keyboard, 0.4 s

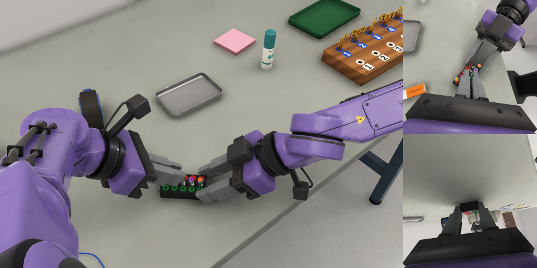R -2 551 380, -77 64 6, -8 0 -100, 39. L -57 513 374, 65 71 28, 40 0 -92, 8. Camera 574, -2 74 67, 100 2 0

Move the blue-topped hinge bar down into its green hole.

R> x10 L> z15
